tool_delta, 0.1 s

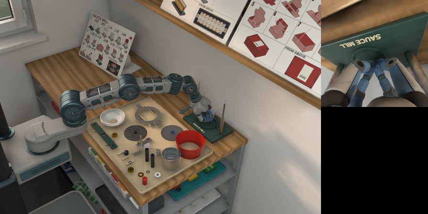R 253 1221 1423, 44 89 12, 38 -30 87, 0, tips 0 -7 158, 14 0 160, 0 10 159, -14 0 160. Base. Camera 1263, 0 63 78, 100 -1 0

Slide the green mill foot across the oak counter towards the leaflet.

R516509498501503499500t500504498i491500495m500493496r509500495 B500500500
